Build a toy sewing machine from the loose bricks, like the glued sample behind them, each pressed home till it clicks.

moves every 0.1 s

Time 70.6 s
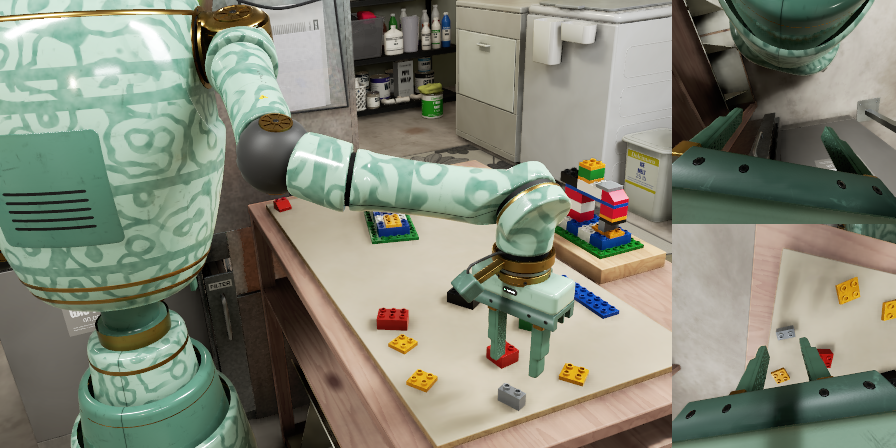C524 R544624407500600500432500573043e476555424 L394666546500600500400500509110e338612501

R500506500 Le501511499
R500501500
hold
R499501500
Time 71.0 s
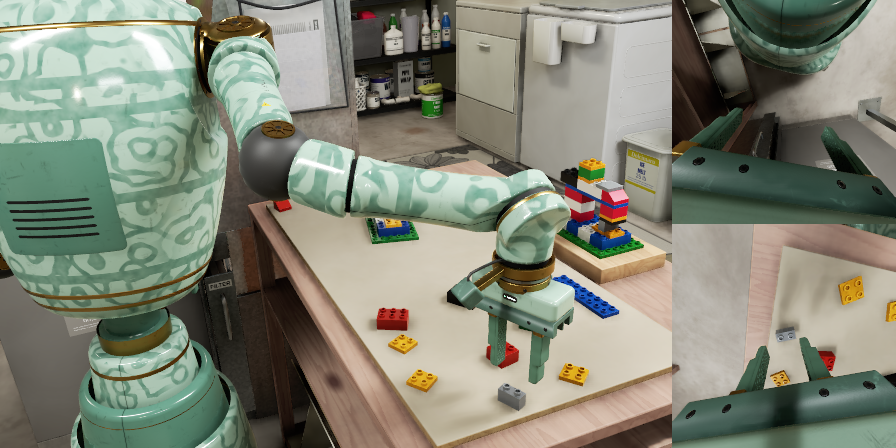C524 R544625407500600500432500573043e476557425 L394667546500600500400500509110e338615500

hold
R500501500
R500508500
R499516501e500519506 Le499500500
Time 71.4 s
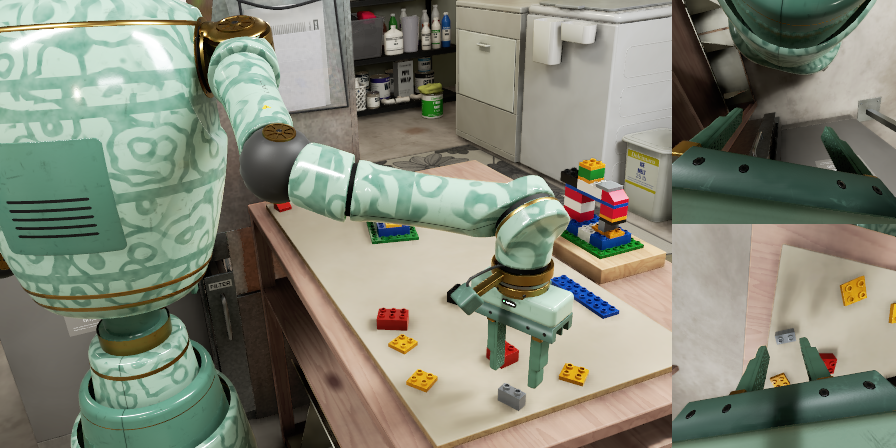C524 R544628407500600500432500573043e476558425 L394667546500600500400500509110e338615500

R499514501e498518506
R499506500e498508503
Re500500500
hold
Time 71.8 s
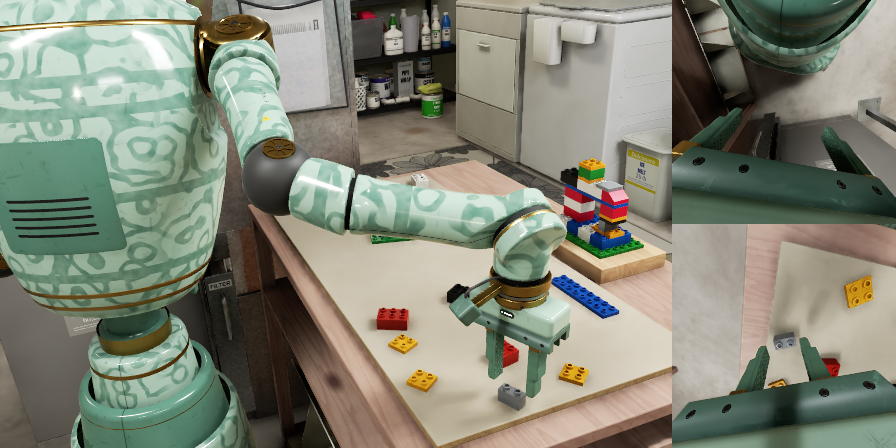C524 R544631407500600500432500573043e476562426 L394667546500600500400500509110e338614501

hold
R499509500500501500500e498512505
R498517501e499520508
R499515501e500518508
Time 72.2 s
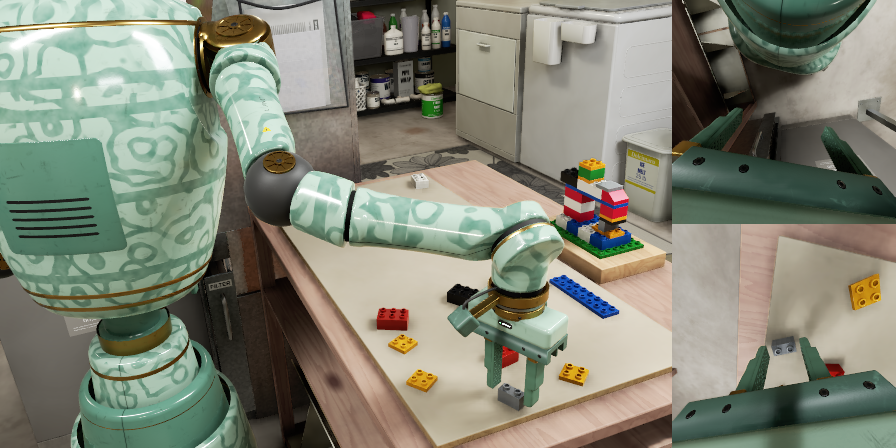C524 R543636407500600500433500574043e476567428 L394667546500600500400500509110e338615501

R499507500e500511505
R500502500
hold
hold
R500500500500500500480
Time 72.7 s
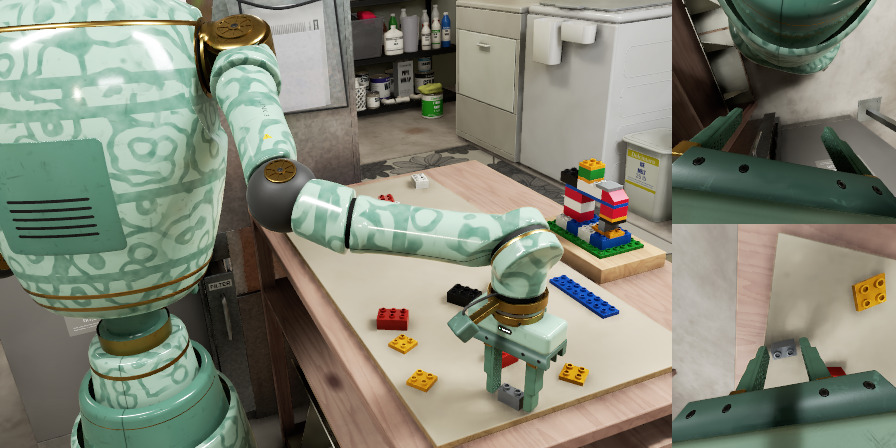C524 R543637407500600500433500574043e476570429 L394667546500600500400500509110e338615500

hold
hold
hold
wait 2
R500491504500499500490e497501500
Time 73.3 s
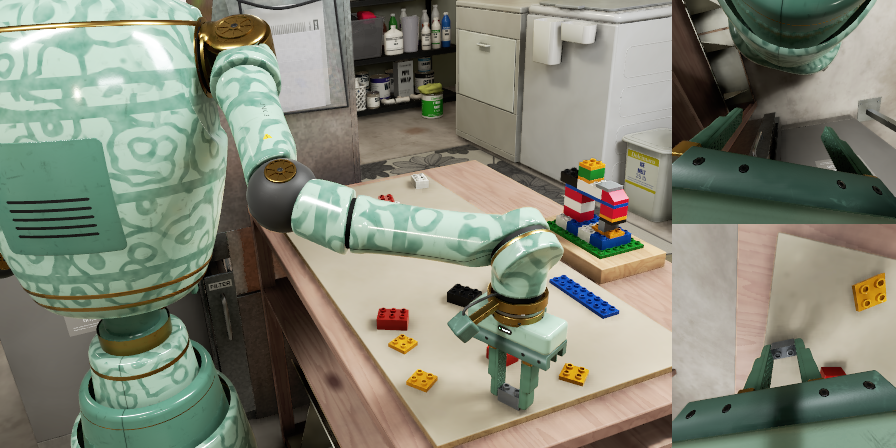C524 R543636407500600500433500574030e476570429 L394667546500600500400500509110e338615500

R500483510500496500500e493504501
R499483524500494500500e490513505
R499485538500492500500e488511504
R500489547500491500500e492505501
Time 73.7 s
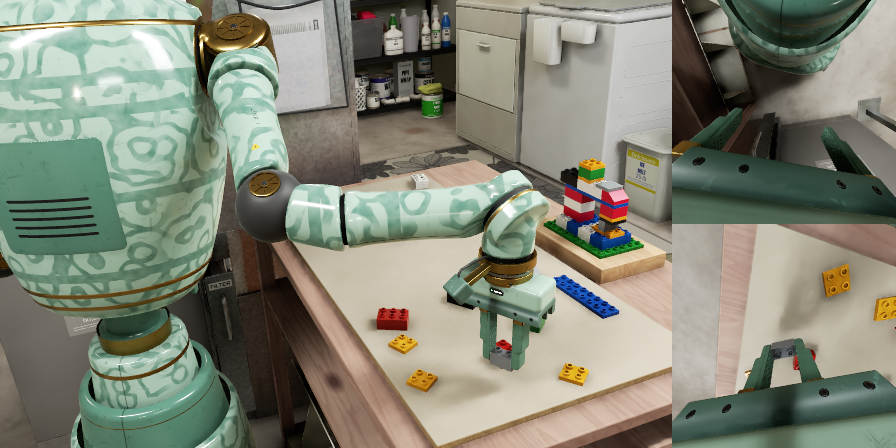C524 R543629420501600499425501567030e472573430 L394667546500600500400500509110e338614501

R499494552501490500500e495502500
R499496554501490500500e499502501
R499496555501491501500e504501501
R500496555501491501500e509501502
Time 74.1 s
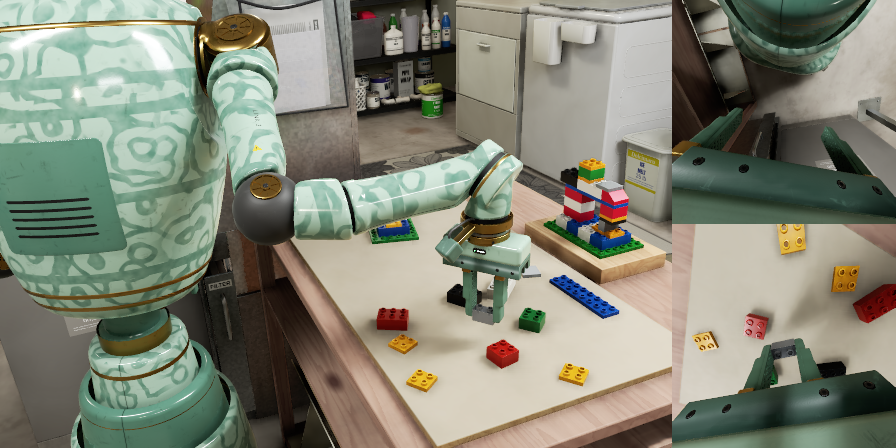C524 R542627444501600499417501555030e471574431 L394667546500600500400500509110e338615500

R500496555501490500500e512501503
R499496555501490500500e515500503
R498496554501491501500e519500504
R498496554501491501500e523500506
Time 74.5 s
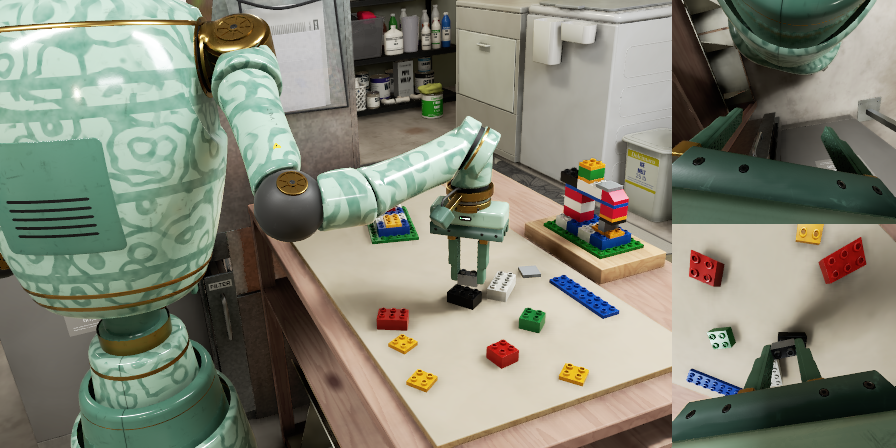C524 R541626468500600500410500543030e477574432 L394667546500600500400500509110e338615501

R497496554501490500500e525500508
R496496554501490500500e527499509
R494496554501491500500e530499512
R493496553500491500500e532500515
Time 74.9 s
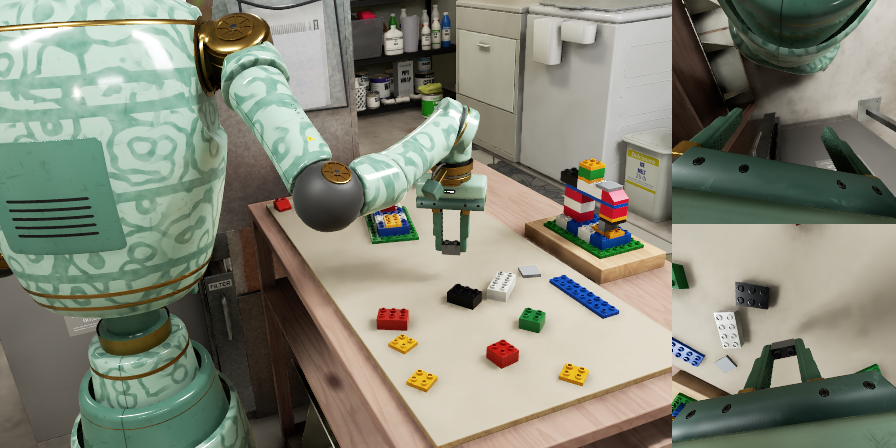C524 R539624492501600501404500529030e489574437 L394667546500600500400500509110e338614501

R491496552500491500500
R488496552501491500500
R485496552501490500500e534497523
R481496550501490501500e533498527
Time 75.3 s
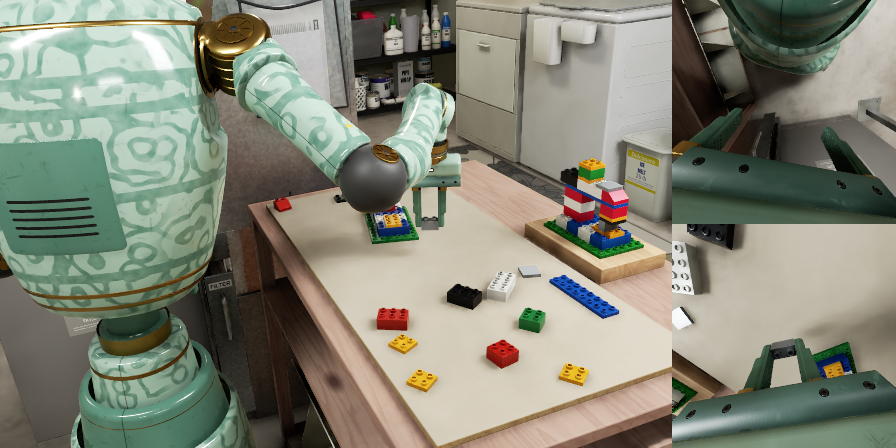C524 R532623515501600501401501514030e505573446 L394667546500600500400500509110e338615501

R478496548501491501500e532496529
R475497547501491500500e531495532
R474500545501491500500
R479506537501492501500e525493531
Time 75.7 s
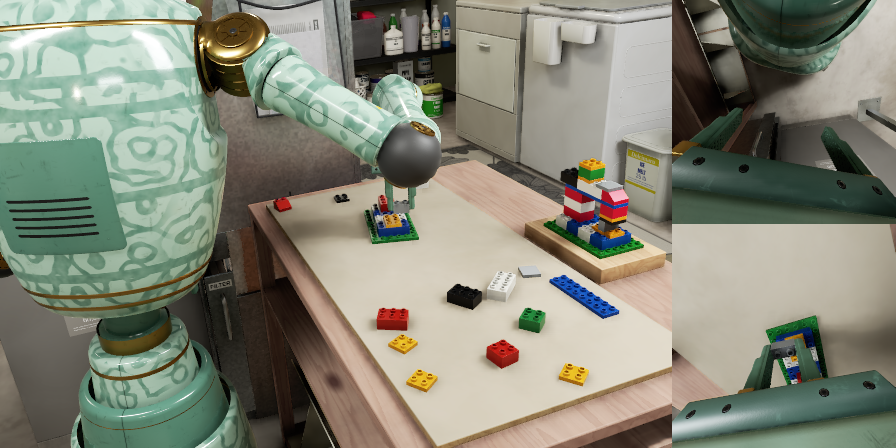C524 R521623535501600501400501501030e519570461 L394667546500600500400500509110e338614501

R485511526501493501500
R492511514501495500500
R497508505
R499505500
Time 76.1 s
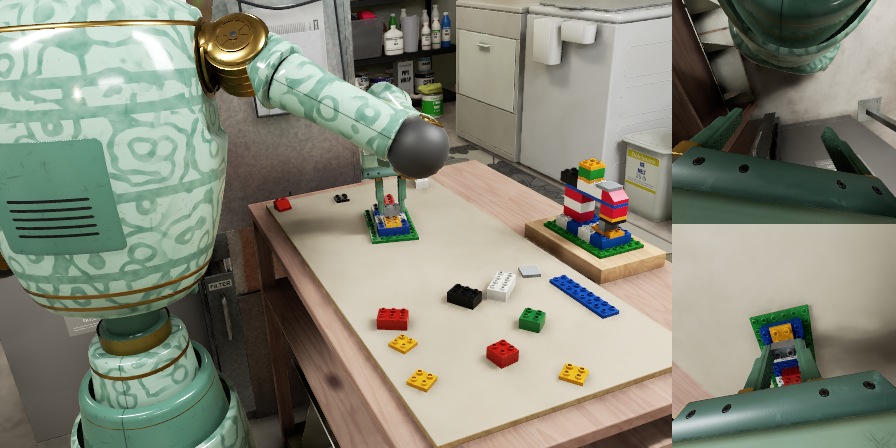C524 R518627541500600502400500495030e523570468 L394667546500600500400500509110e338615500

R500502499
hold
hold
R500500500
R500501500500501501500
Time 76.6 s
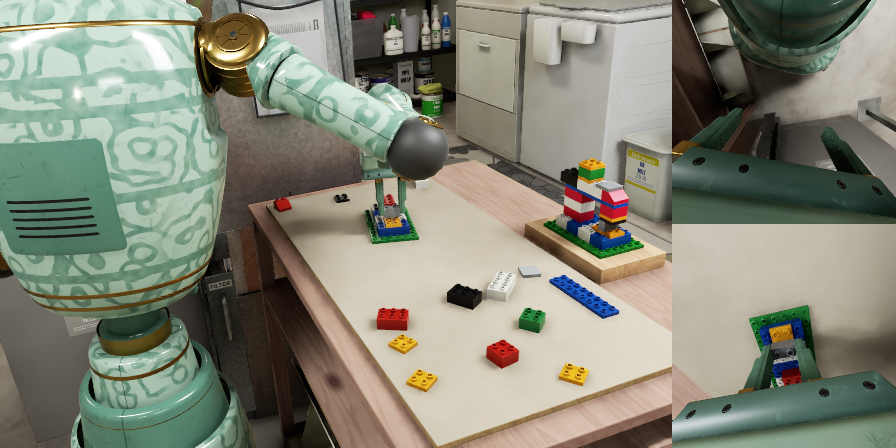C524 R518627541500600502400500495030e522570468 L394667546500600500400500509110e338615500

R500502500
R500502500
R500501498
R501500497
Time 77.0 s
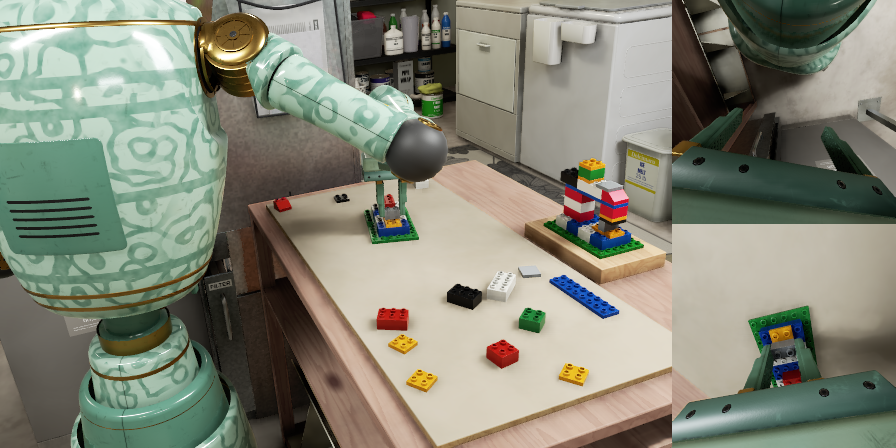C524 R518628540499600502400499496030e522571467 L394667546500600500400500509110e338615500

R501500499
R500500502
R499500501
R498500499
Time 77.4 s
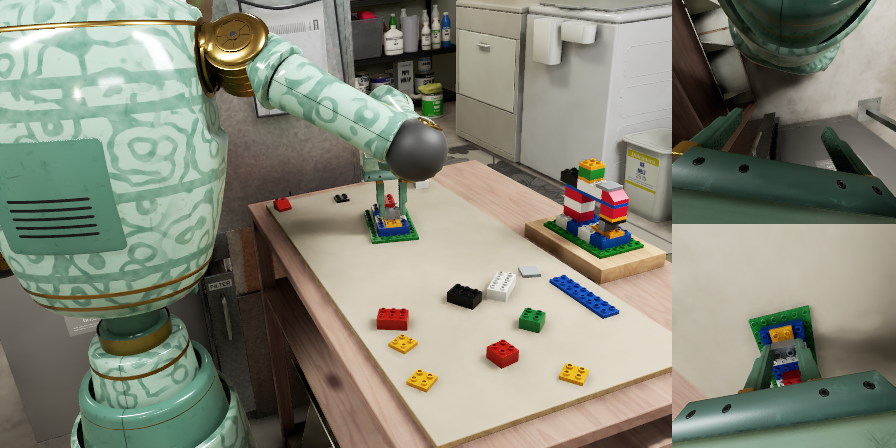C524 R518628540499600502400499496030e522571468 L394667546500600500400500509110e338615500

R499503499
R501506500
R501506500
R501506500
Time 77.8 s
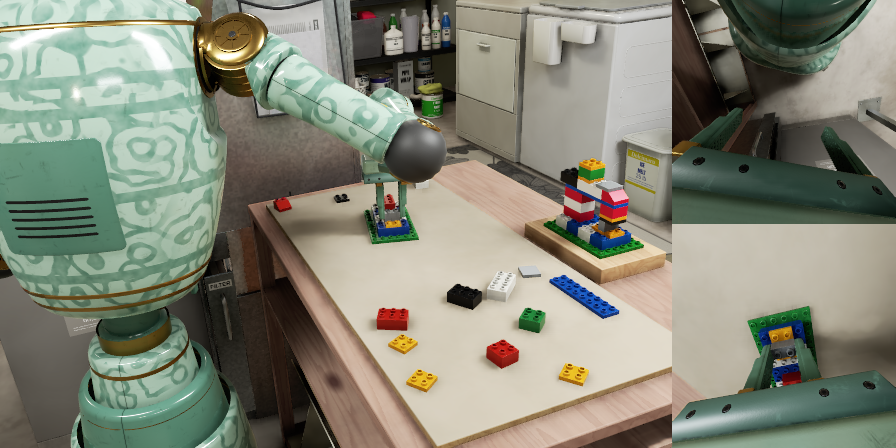C524 R518629540499600502400499496030e522571468 L394667546500600500400500509110e338615500

hold
hold
R500504500
R500502500
R500501500
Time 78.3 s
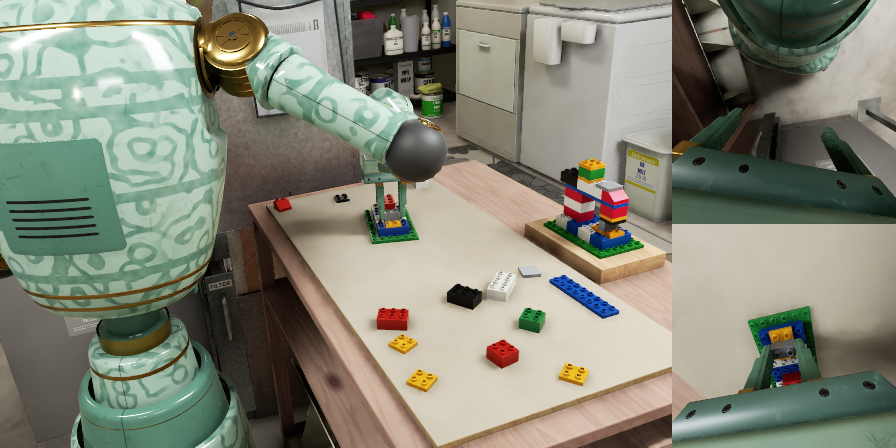C524 R518629540499600501400499496030e522571468 L394667546500600500400500509110e338615501

R500500500500500500510
hold
hold
hold
hold
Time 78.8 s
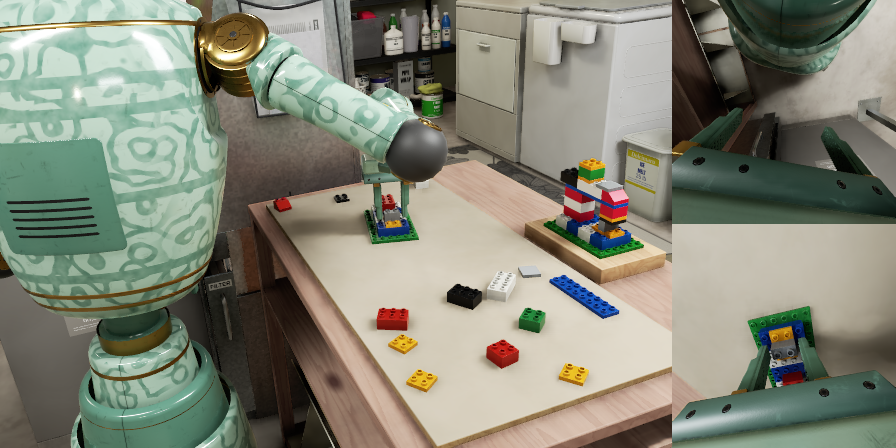C524 R518630540499600501400499496040e522571468 L394667546500600500400500509110e338615500

hold
R500490500
R500479500
R501467501500499500500
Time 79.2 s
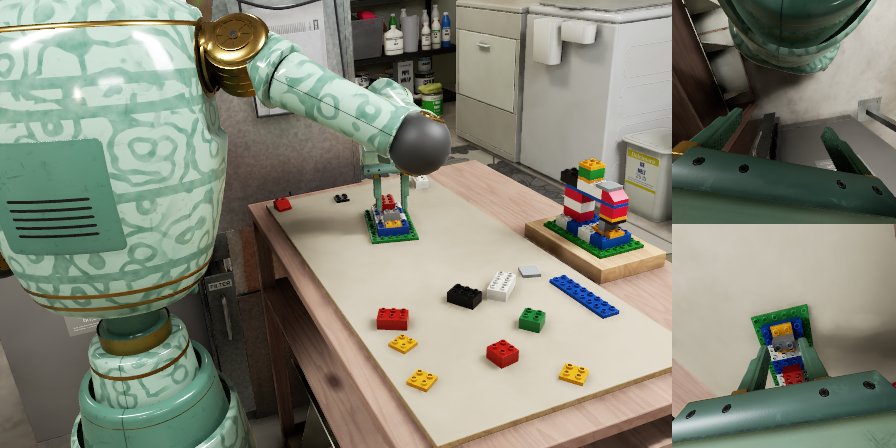C524 R518623540499600502400499495040e523568468 L394667546500600500400500509110e338615500

R501461502e509484504
R500474502e502499504
R500491501e495514503
Re491522503
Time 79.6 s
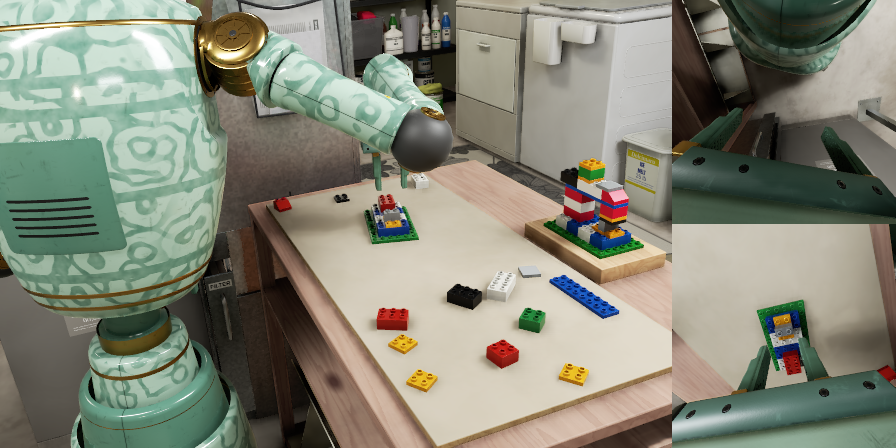C524 R518614541499600502400499495040e524568469 L394667546500600500400500509110e338614501

R500500500500499500503e490522504
R505499513e501511516
R511497532e516495532
R516501543499499499500e520490541
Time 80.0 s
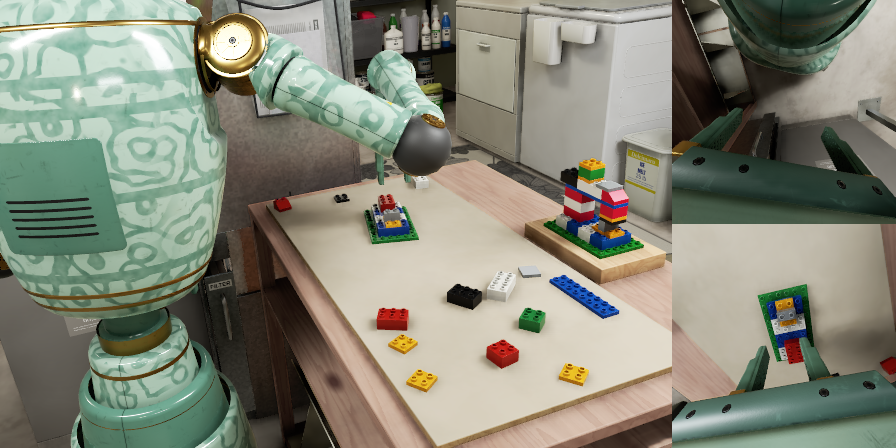C524 R521614551499600501400499494043e525572477 L394667546500600500400500509110e338615500

R517507545
R517510545
R518510546501499500500e504503543
R518511546e495515545
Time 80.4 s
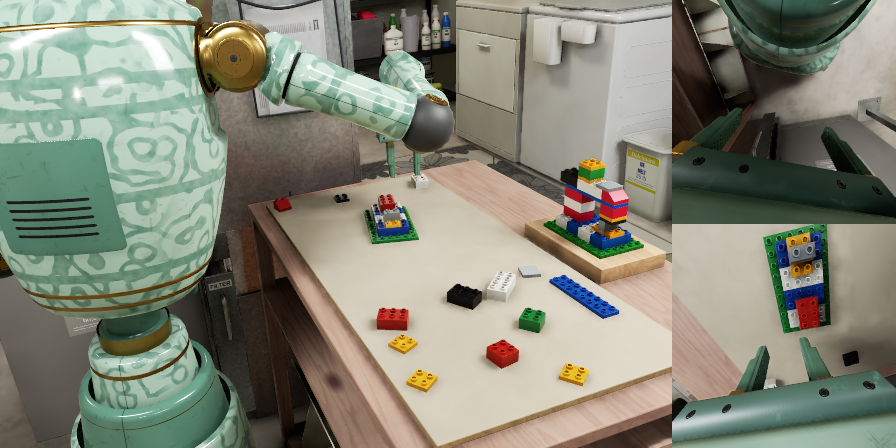C524 R529619571499600500400499492043e530569496 L394667546500600500400500509110e338615500

R517512547e488520546
R517511547501499499500e484519549
R517511547e481516551
R517512547501499499500e478510552
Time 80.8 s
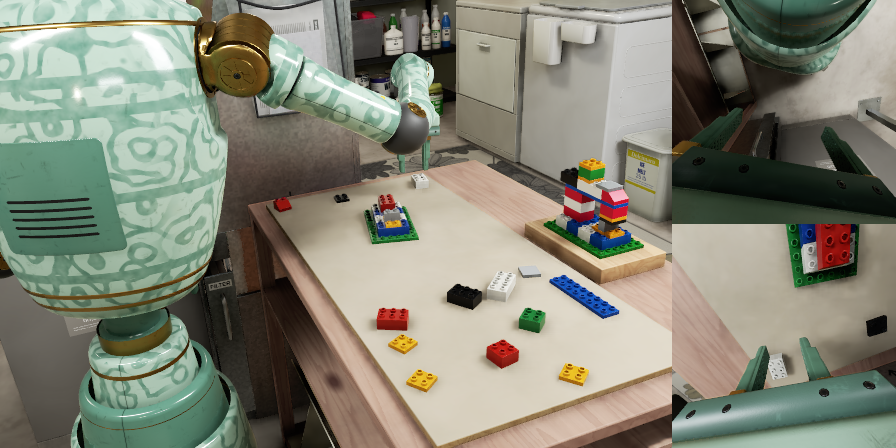C524 R536624592499600500400499491043e523577519 L394667546500600500400500509110e338615500

R516512546
R513512539501499499500
R510514529501498499500
R506510517
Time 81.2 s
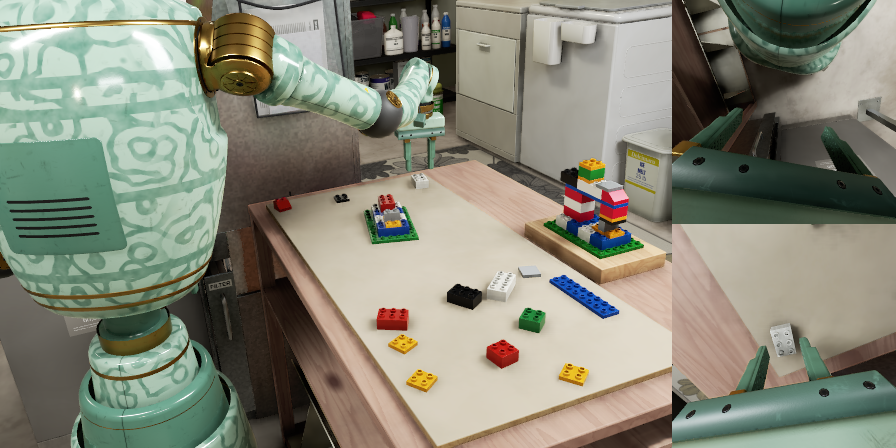C524 R541630607499600499401499489043e513575539 L394667546500600500400500509110e338615500

hold
hold
R499514498
R498526497500501499500
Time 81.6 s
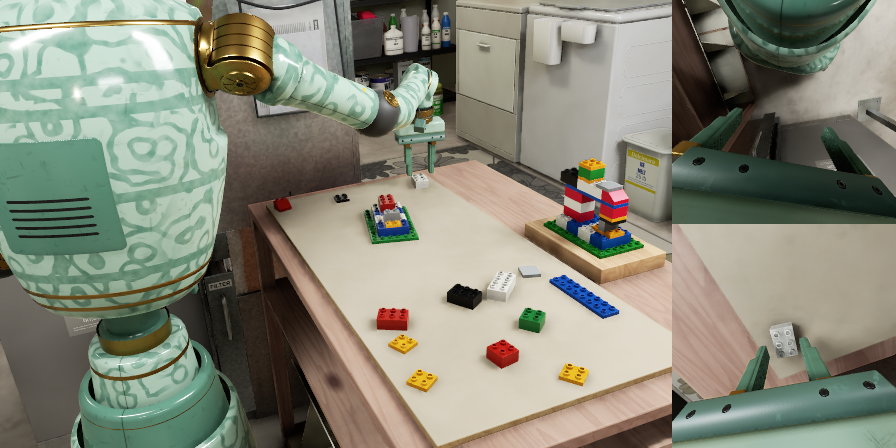C524 R541634607500600500401500489043e512575541 L394667546500600500400500509110e338615500

R498521498
R500508499
hold
hold
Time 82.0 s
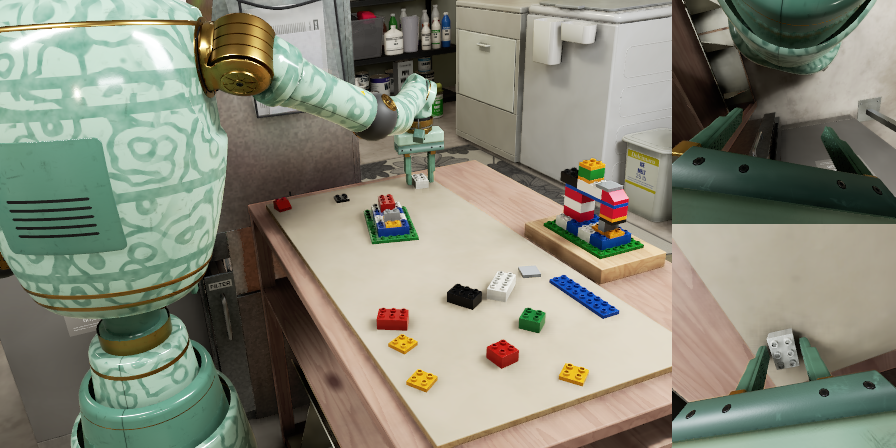C524 R541638607501600500401501489043e511576541 L394667546500600500400500509110e338615500

R500500500500500500480
hold
hold
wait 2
R499499500501500500490
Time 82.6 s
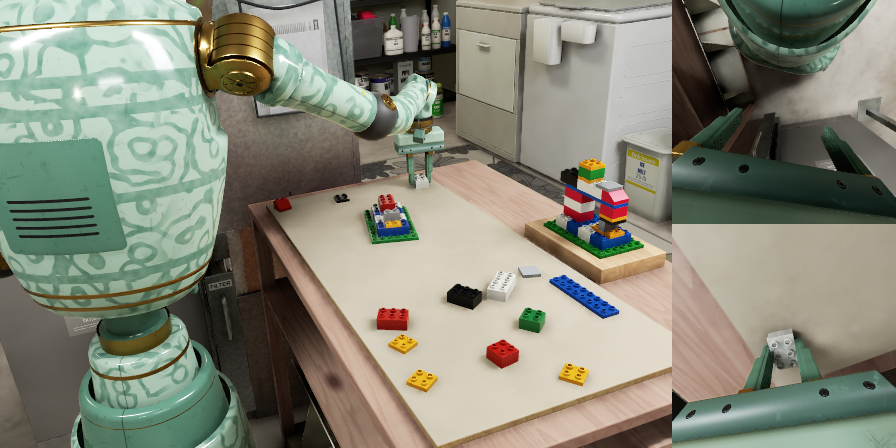C524 R541638607501600500401501489030e511576541 L394667546500600500400500509110e338615500

hold
R500499499500500500500
hold
R500498500500499500500
R499492498500496500500
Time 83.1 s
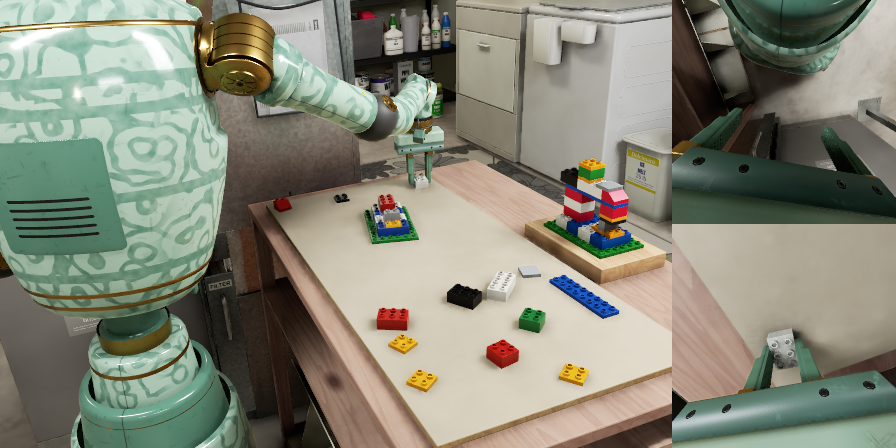C524 R541638607501600500401501489030e511577541 L394667546500600500400500509110e338615500

R497486495500492500500
R495485491500482500500
R493488488500473500500
R493490486500470500500
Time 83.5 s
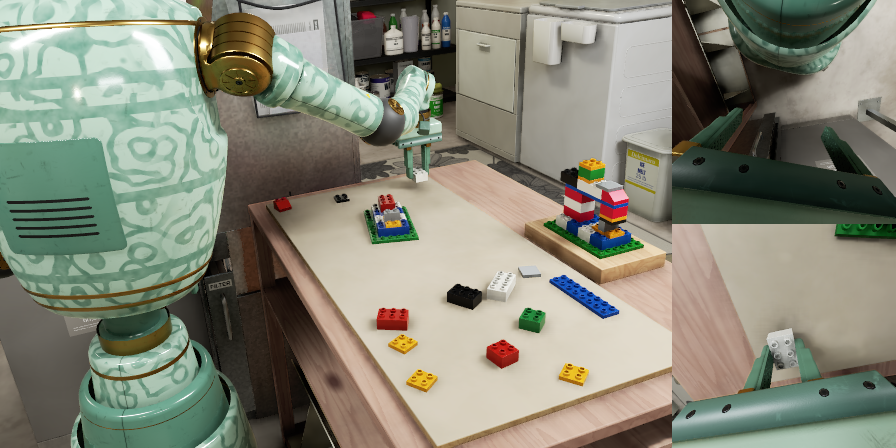C524 R539632603501600501407501463030e515578534 L394667546500600500400500509110e338615500

R492491485499469500500
R492492484499469500500
R492494484500470500500
R491495484500470500500
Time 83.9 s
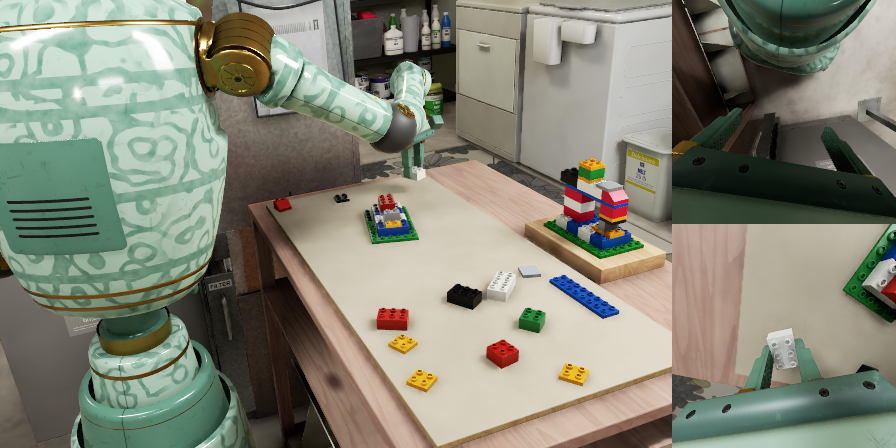C524 R536629596501600501434502425030e519579526 L394667546500600500400500509110e338615501

R491495484499470500500
R491495484499469501500
R491495484500469501500
R491496484500470500500e504501483
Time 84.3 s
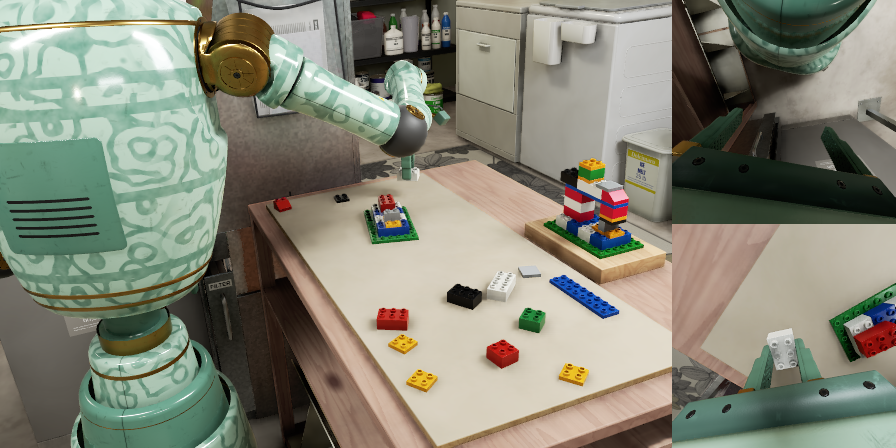C524 R532627589500600501476501403030e523578517 L394667546500600500400500509110e338615501

R491496484500470500500e503501484
R491496484499470500500e504499484
R492495484499470500500e504497484
R491496484500469500500e504497484
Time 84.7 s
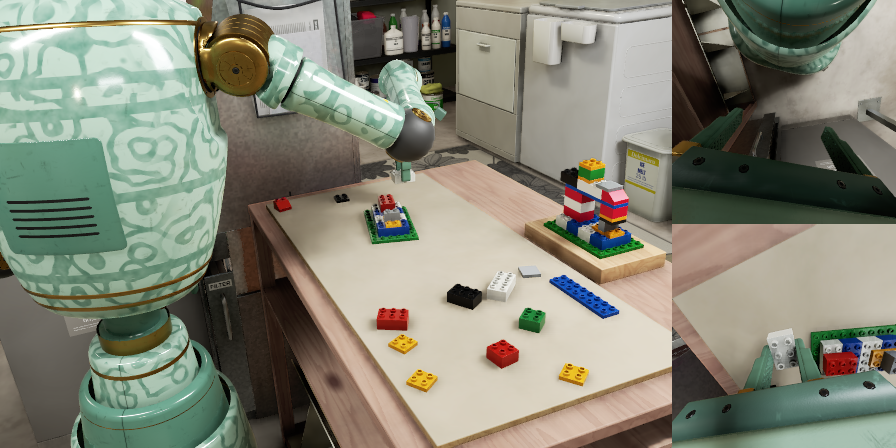C524 R528625582500600501523501403030e524578510 L394667546500600500400500509110e338614501

R491496484500469500500e503498484
R491496484500470500500e503498484
R491496484500470500500e502498485
R491496483499469500500e501499485
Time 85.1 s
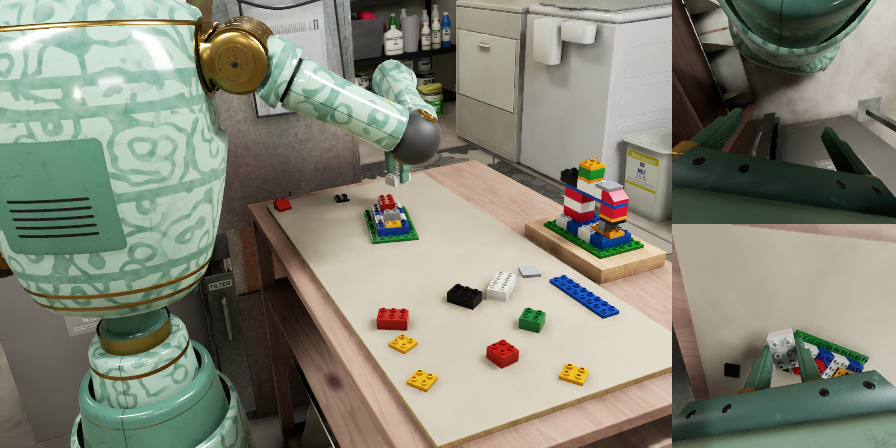C524 R524623575500600501565501424030e526577502 L394667546500600500400500509110e338614501

R491496483499469500500e500500486
R491497484500470500500
R491498484500470500500
R491499483499469500500
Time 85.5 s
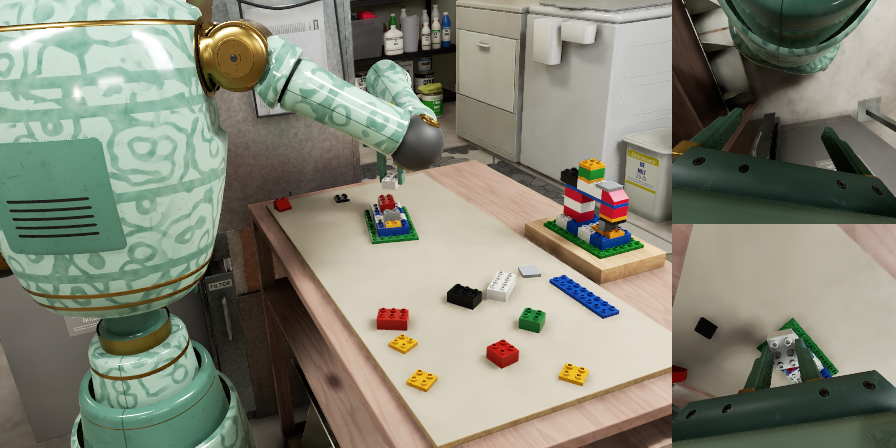C524 R521622567500600501593500463030e526577496 L394667546500600500400500509110e338614501

R491500484499470500500e495507487
R492504486500475500500
R493508488500480500500
R496509492500489500500
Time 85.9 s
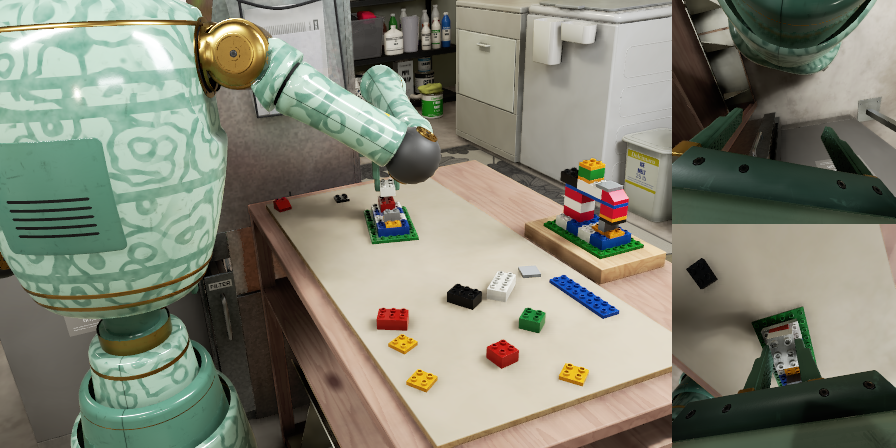C524 R517623561500600501600500501030e523581490 L394667546500600500400500509110e338615500

R498509497
hold
R500501500500500500500
R500500500
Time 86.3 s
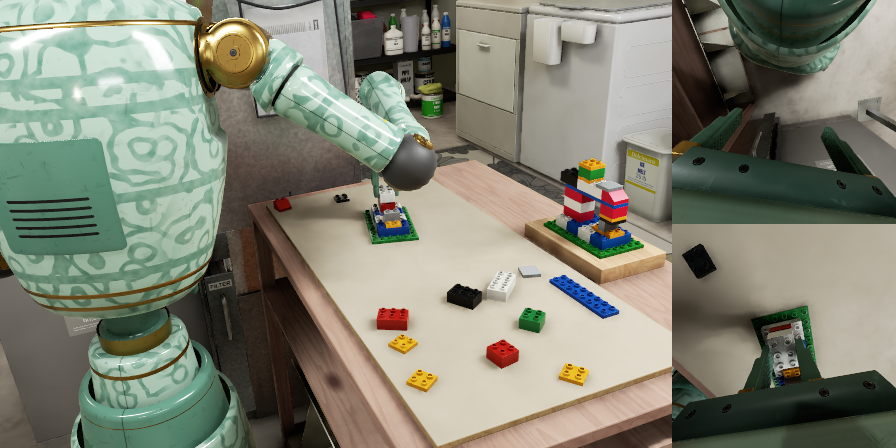C524 R517626560500600501600500504030e521583489 L394667546500600500400500509110e338615500

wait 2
R500500499499500500500
R500500498
R501500500
R501500501
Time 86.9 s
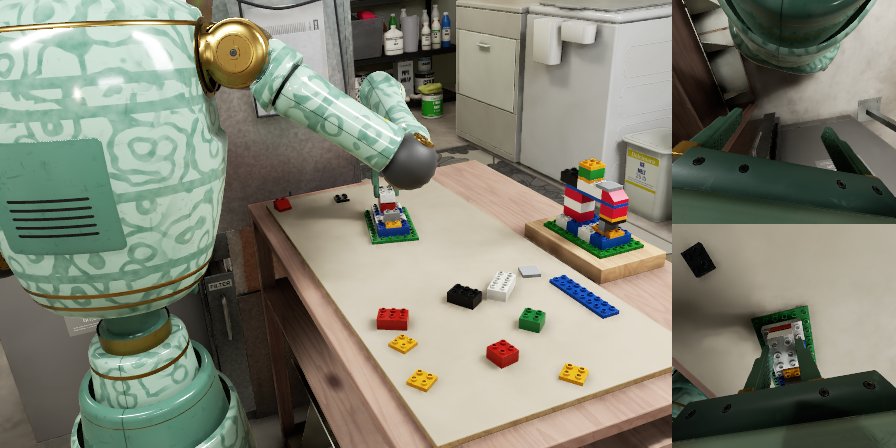C524 R517626560499600500600501504030e522582489 L394667546500600500400500509110e338615500

R500500501
R498501500
R499506500
R500510500
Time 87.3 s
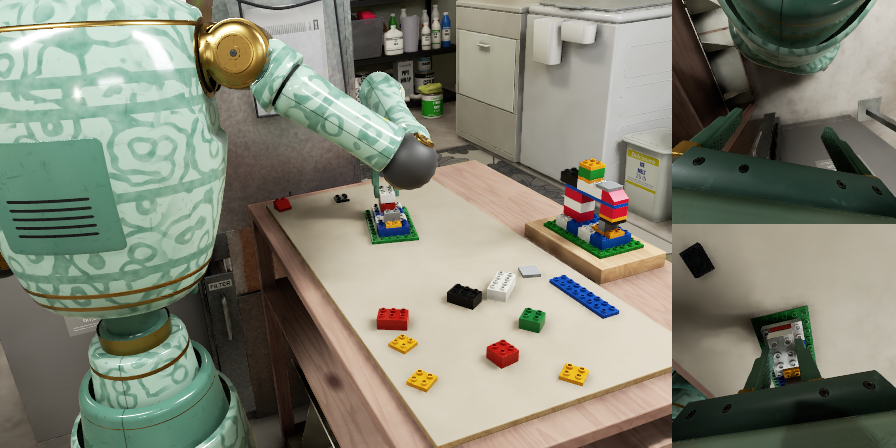C524 R517626560500600500600500504030e521583489 L394667546500600500400500509110e338615501

R500513500
R499516500e489514500
R499517500
hold
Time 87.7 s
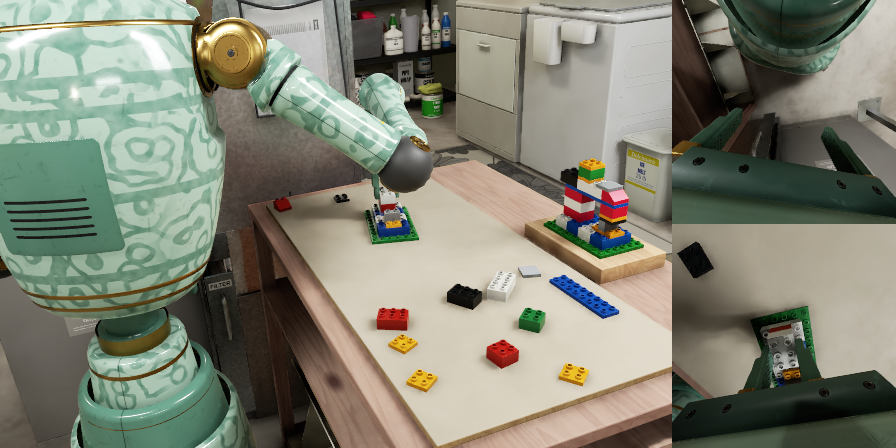C524 R517627560500600500600500504030e521584490 L394667546500600500400500509110e338614501

hold
R500510500
R500504500
R499502500
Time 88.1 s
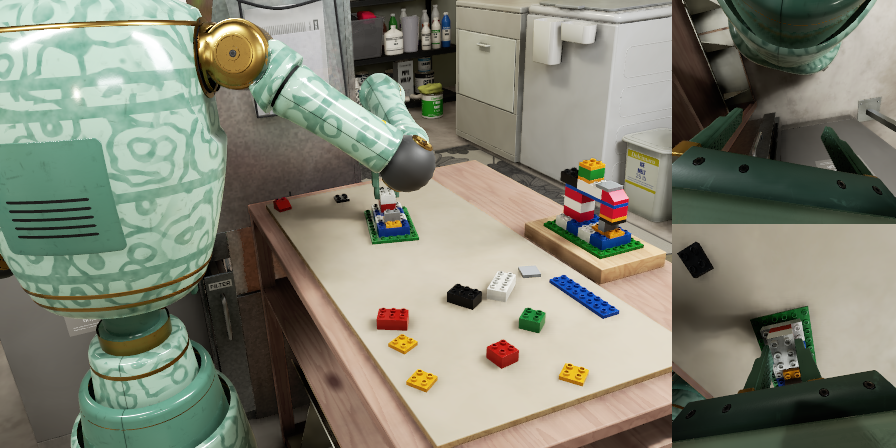C524 R517627560500600500600500504030e521583489 L394667546500600500400500509110e338615500

R499501500500500500510
hold
R500500500
hold
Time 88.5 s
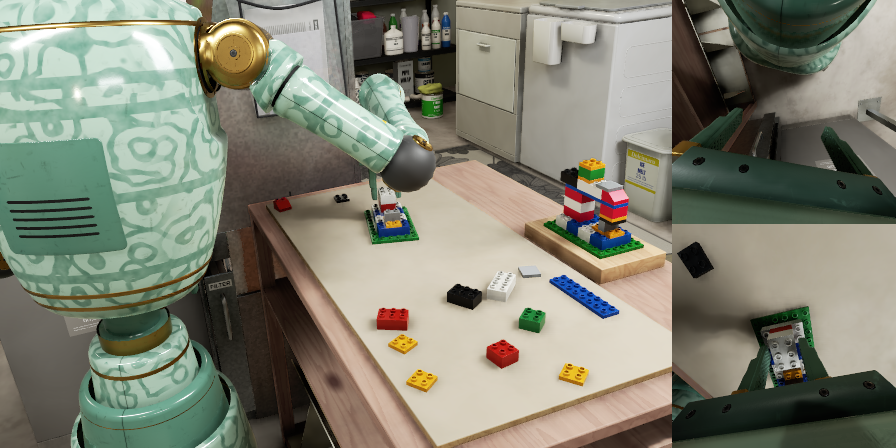C524 R517627560500600500600500504040e521583489 L394667546500600500400500509110e338615500

hold
hold
R500490500500499500500
R499479500
R499467501500498500500e517475504
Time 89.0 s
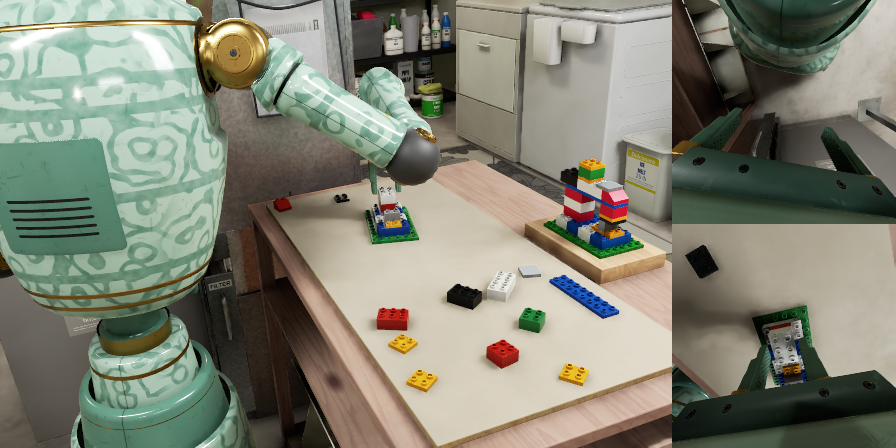C524 R517622560500600500600500505040e524579490 L394667546500600500400500509110e338615500

R496462504500496500503e518470509
R488477516500496501500e514478520
R481497527500497501500e505494532
R477510533500497500500e495512537
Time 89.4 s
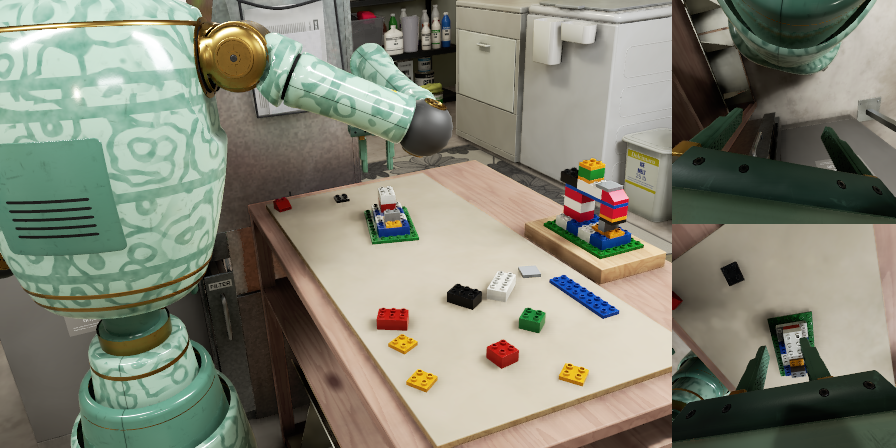C524 R512613567500600500599500511043e529571498 L394667546500600500400500509110e338615500

R476517534500496500500e486523538
R475520535500496500500e480528537
R475520535501496500500e476527535
R475520534501496500500e473525533
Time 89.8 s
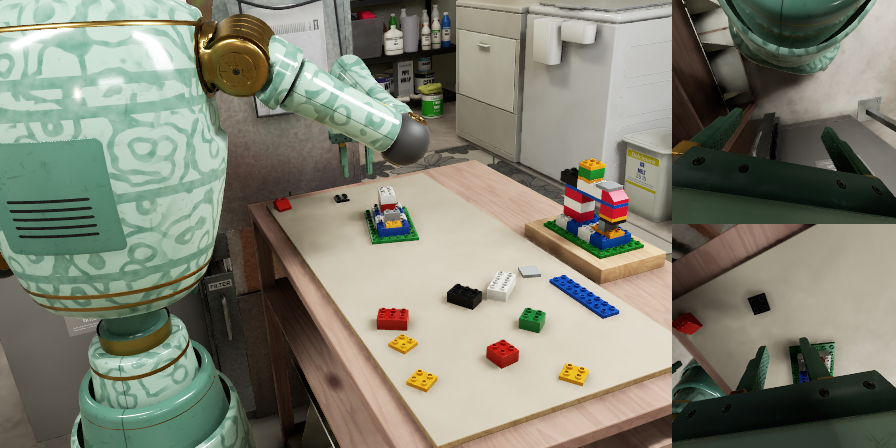C524 R501621582500600499599500516043e521581514 L394667546500600500400500509110e338615500

R476520533501496500500
R480520527501496500500
R485519520501496500500
R492511510
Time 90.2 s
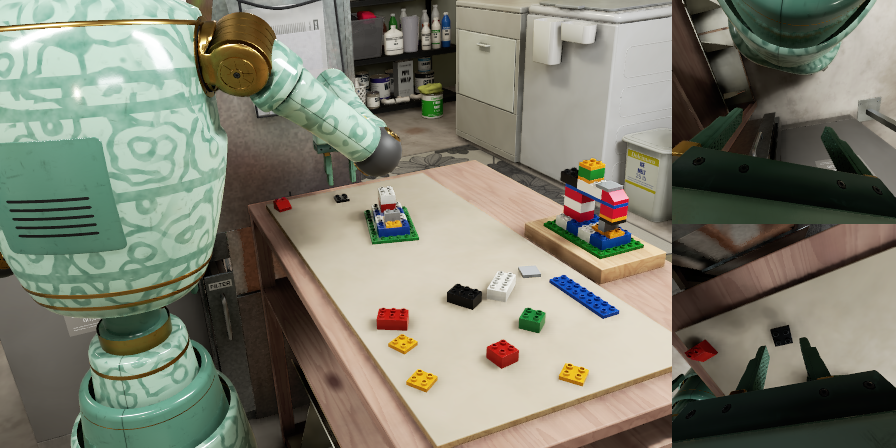C524 R493630593500600499598500522043e510589525 L394667546500600500400500509110e338614501

R497504503
hold
R499500500
R499502500
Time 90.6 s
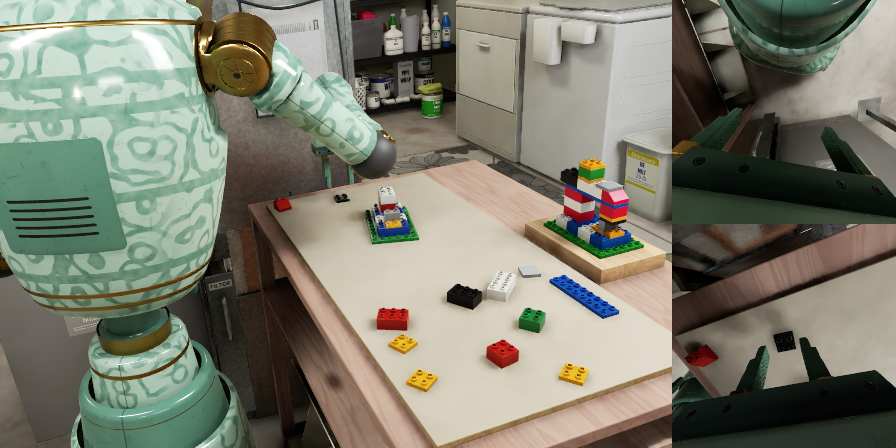C524 R492631594500600500597500523043e509590526 L394667546500600500400500509110e338614501

R500514501
R500525501501501500500
R500521501
R500509500
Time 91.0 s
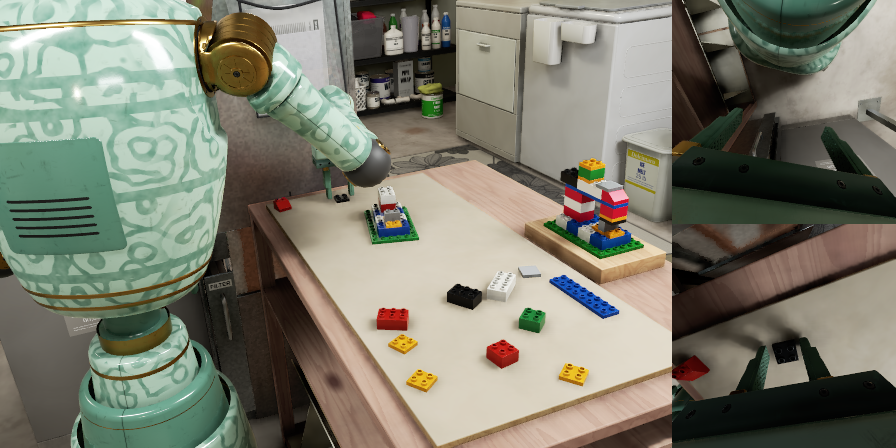C524 R492639595500600501598500522043e506594524 L394667546500600500400500509110e338614501

hold
hold
R500500500
R500500500500500500480
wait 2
